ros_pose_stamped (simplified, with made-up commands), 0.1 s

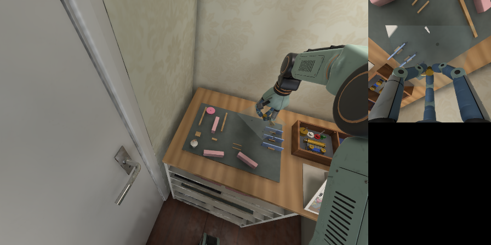R 576 68 123, 1 1 -100, 93 38 1, 12, tips 0 -14 147, 12 7 146, -13 8 147. Base. Camera 40 236 699, 54 20 -82, 36 -93 0
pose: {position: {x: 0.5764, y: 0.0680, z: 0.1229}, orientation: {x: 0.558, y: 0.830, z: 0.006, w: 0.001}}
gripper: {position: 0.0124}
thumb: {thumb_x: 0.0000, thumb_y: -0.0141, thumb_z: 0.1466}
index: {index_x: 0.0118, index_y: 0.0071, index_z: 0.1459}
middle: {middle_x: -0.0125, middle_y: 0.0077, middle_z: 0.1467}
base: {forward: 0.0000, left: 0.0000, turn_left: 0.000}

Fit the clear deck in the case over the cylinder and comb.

pose: {position: {x: 0.5751, y: 0.0227, z: 0.1255}, orientation: {x: 0.728, y: 0.685, z: 0.004, w: -0.005}}
gripper: {position: 0.0000}
thumb: {thumb_x: 0.0000, thumb_y: -0.0048, thumb_z: 0.1420}
index: {index_x: 0.0009, index_y: 0.0003, index_z: 0.1393}
middle: {middle_x: -0.0003, middle_y: -0.0002, middle_z: 0.1398}
base: {forward: 0.0001, left: 0.0001, turn_left: 0.000}
